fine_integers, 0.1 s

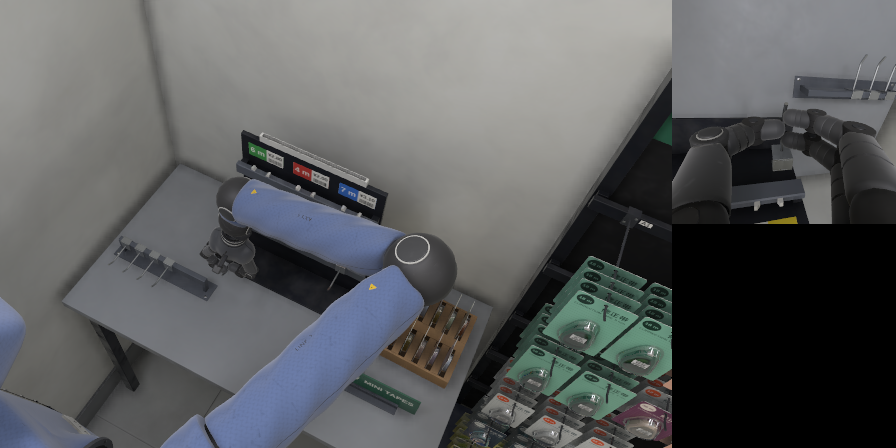R 679 12 151, 5 17 -98, -2 98 17, 0, tips 0 -10 159, 15 8 160, -15 8 160. Base. Camera 31 -493 1533, 53 20 -82, 45 -89 8
67853,1168,15085,-222,30785,2699,0,0,-1040,15868,1517,806,16015,-1517,799,16022,0,0,0

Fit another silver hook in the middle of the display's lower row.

70055,-2947,16462,-215,30762,2435,0,0,-141,15269,1517,111,15607,-1517,55,15568,0,-1,0
